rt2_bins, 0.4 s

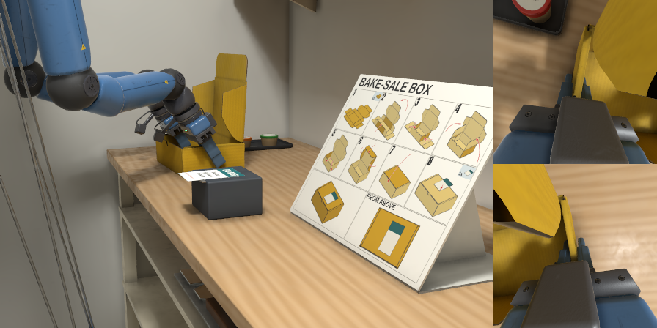R 495 0 898, 51 -6 -86, -5 -100 4, 14. L 504 241 882, 48 -1 -88, -3 -100 -1, 13. Base. Camera -77 -1403 1196, 41 89 -20, 91 -42 -1

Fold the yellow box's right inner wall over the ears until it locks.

0 129 129 114 128 128 129 222 128 128 128 128 128 128 227 128 128 128
